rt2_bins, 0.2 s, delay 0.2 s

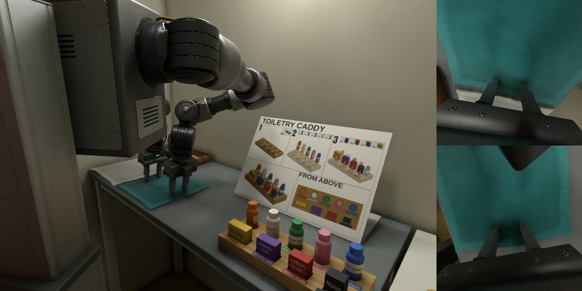R 371 -106 820, 12 17 -98, 83 -56 0, 44. L 476 39 820, 12 17 -98, -83 55 0, 44. Camera -442 -410 1219, 95 18 -27, 19 -98 -1

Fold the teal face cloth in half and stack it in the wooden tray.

0 128 128 128 128 128 128 154 128 128 127 128 128 128 153
